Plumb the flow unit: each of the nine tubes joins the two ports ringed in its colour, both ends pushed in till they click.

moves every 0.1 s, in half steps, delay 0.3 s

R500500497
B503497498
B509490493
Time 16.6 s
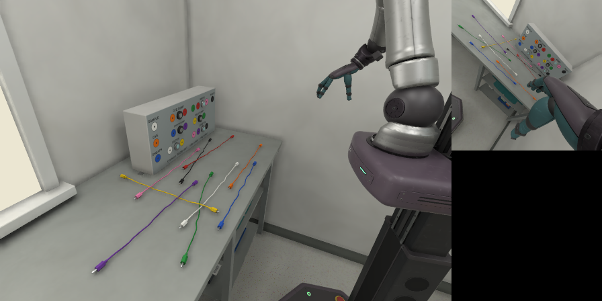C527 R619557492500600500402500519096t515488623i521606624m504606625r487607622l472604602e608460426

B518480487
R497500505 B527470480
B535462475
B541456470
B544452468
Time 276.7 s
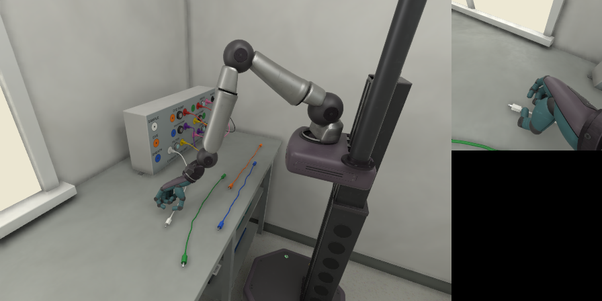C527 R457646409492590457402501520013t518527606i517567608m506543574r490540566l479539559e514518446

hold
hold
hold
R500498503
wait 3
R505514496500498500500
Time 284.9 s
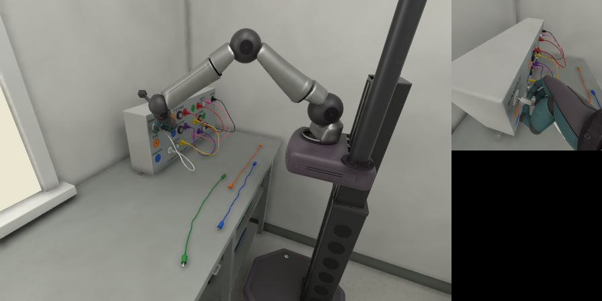C527 R432603487453585524545500589002t518535605i519558607m507545562r490543555l478543550e519510446

R486480505t504523485i505477483
R484480505t505526483i506475481
R482482504t505526482
R476482505i506475480
R471486508t505525482
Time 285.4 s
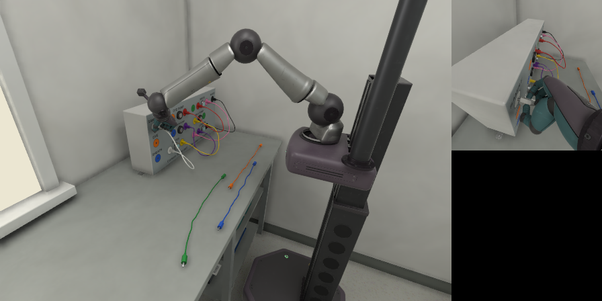C527 R431601488453585524545500589002t517535605i518558607m506545563r490543556l478542551e519511446

R467490510t507526481i507472479
R463494510
R465496506
R468496503
R469496502t509524484i507471478
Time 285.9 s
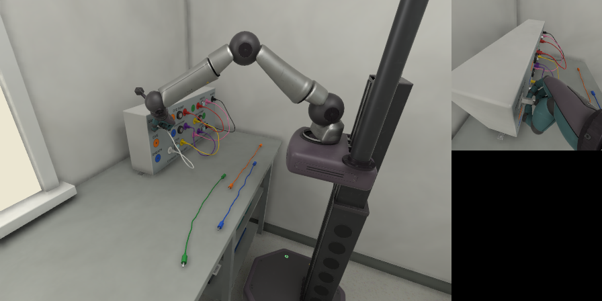C527 R429601488453585524545500589000t513537604i518559608m506545563r490543556l478542551e518513447

R470494500
R479494502
R494498505500496503500
R500500507e506488492
R500500507e503492492
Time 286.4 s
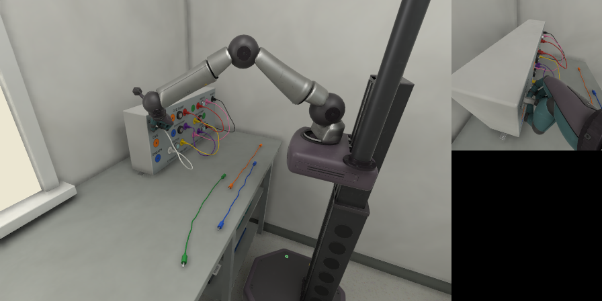C527 R428601488453585525546500589000t511539602i518561608m506545562r490543556l478542551e516515447

hold
hold
hold
hold
R498498503t509521487i506473481m500500501r500500501l500500501
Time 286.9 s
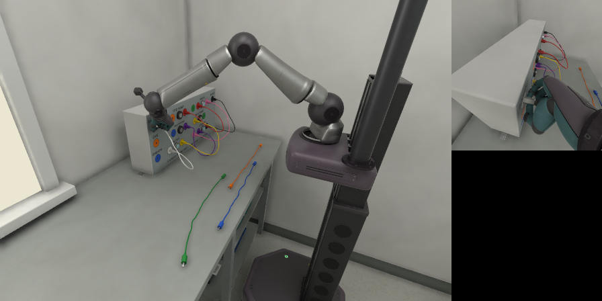C527 R428601488452584524545500589000t512539603i518561608m506545562r490543556l478542551e517513446

R502498501t507510496i503484491m500499505r500499502l500500503
R503498500t505495502i500500498m500499509r500499505l501498507
R504494498t505489504i499506500m500499509r500498505l501498504
R512476494t505488504i498507499m500500508r500499505l500499503
R529454482502496501500t502492502i498506500m499500507r500499504l500500502
R552424461509488502500t500498500i499502500r500500503
R568408436518476503500m500500501r500500502l500500502
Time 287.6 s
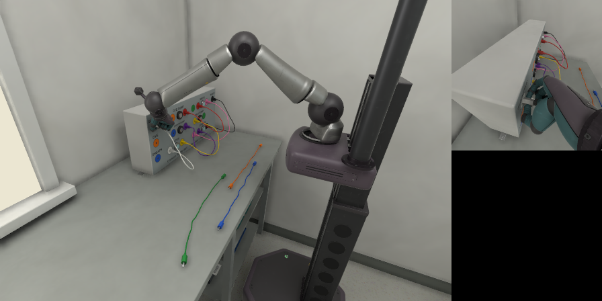C527 R428600488452584524545500589005t516534605i518562607m507544569r490542560l479540556e518512446

R572420411526458505500i500499500r500500502
R565446396531442508500
R557472388533430510500r500499501l501499501
R555490384530426510500
R554506381524424511500
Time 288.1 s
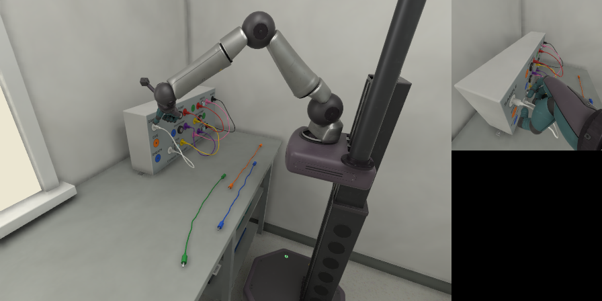C527 R437587479448582525534493594014t517527607i517567608m506544575r490541565l478540559e529497440

R555522376519422512500
R555542374513420510500
R554558371508420506500
R556570369504420501500
R554576368502420497500
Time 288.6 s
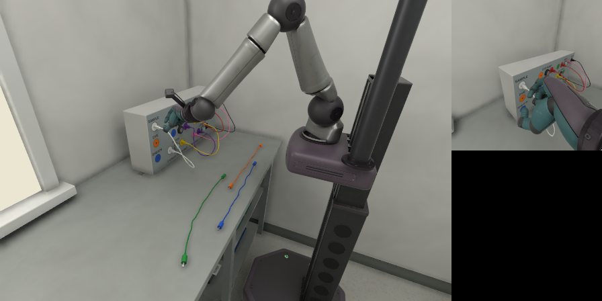C527 R448584454432573509484474595014t517527607i517567607m506544575r490540566l479539559e544487428

R554578368500422490500
R552580371501422486500
R552578374500426480500
R551576376504426475500
R548576379507430470500
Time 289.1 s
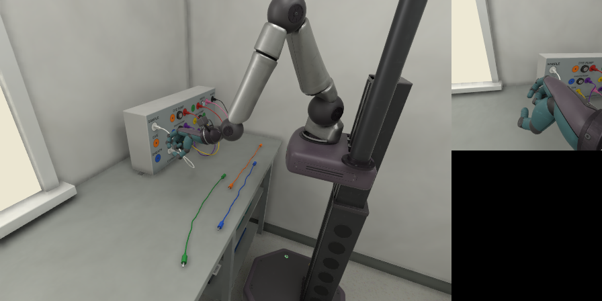C527 R459599425437573473435470570014t517527607i517567607m506544575r490540566l479539559e542489426

R546576379511432468500
R540590383514438468500e460544487
R534602385514446471500
R525616394512458477500
R520620407512472484500
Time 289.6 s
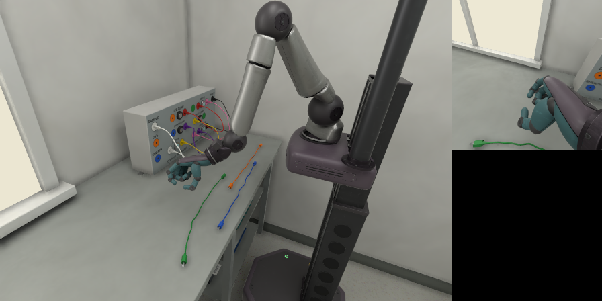C527 R471616398473583452405484527014t517527607i517567607m506544575r490540566l479539559e534495427

R513606430507484490500
R509582452
R505548474
hold
hold
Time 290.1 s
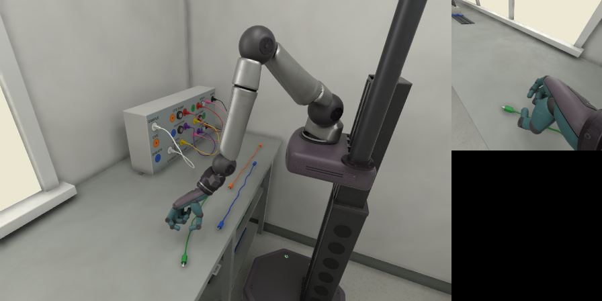C527 R477640376501590456400500497014t517527607i517567607m506544575r490540566l479539559e524511418

hold
R502514494500498500500
R504530485
R504546478502498501500
R504550475
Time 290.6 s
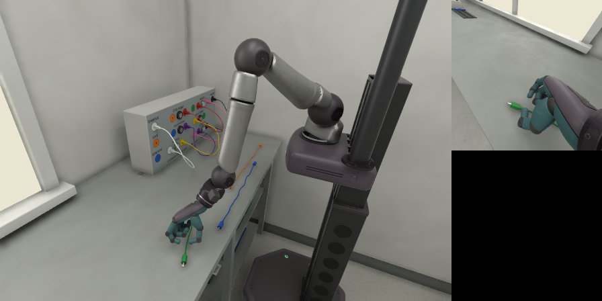C527 R478646373502590456400500497014t517527607i517567607m506544575r490540566l479539559e522516415

R502548477
R503540480499500502500
R501526488
R504512495
hold
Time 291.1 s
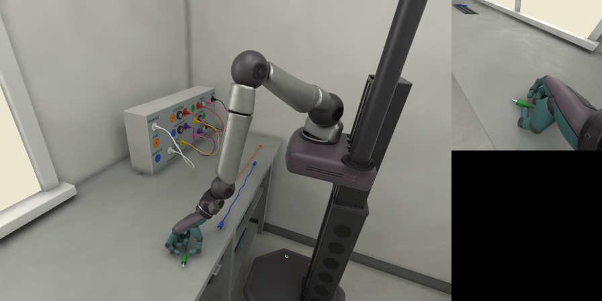C527 R478655369502590457400500495014t517527607i517567607m506544575r490540566l479539559e520524410

hold
Rt499500501m500500499
Rt500504501i501495501
hold
hold
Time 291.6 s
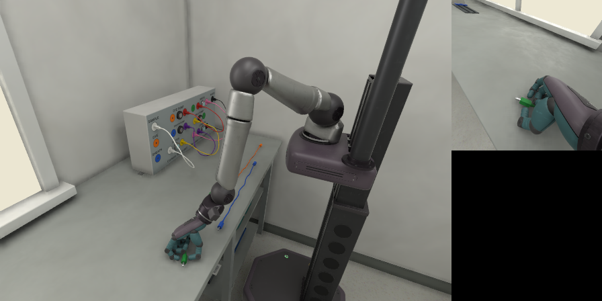C527 R478657367502590456400500495014t518527606i517567607m506544575r490540566l479539559e519527409

Rt499503500i500495500m500500501
Ri500495500
Rt499498500i500495500
Rt500508496i502491495m500500499r500500499l500500499
Rt502520490i504482488m500500497r500500497l500500497
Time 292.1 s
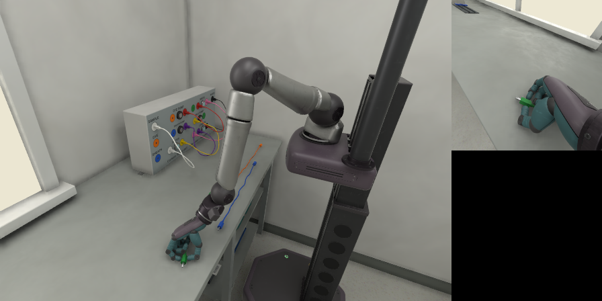C527 R478657367501590456400499495007t518531606i518562608m506544574r490540566l479539559e519527409

Rt503530482i506475480l501500497
Ri505477483m500500497r500500497
Ri505476483m500500497r500500497l501501498
Rm500500497l501500498
Ri506475482m500500497r500500497l500500498
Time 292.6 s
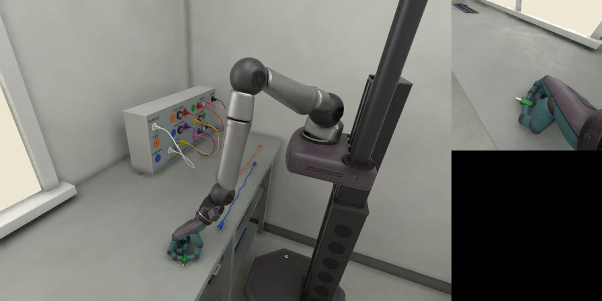C527 R478658367502590456400499495003t519533605i519557606m506544572r490540564l479539557e519527409

Ri506475481m500500497r500500497l500500498
hold
Rm500500497r500501498l500501498
hold
hold
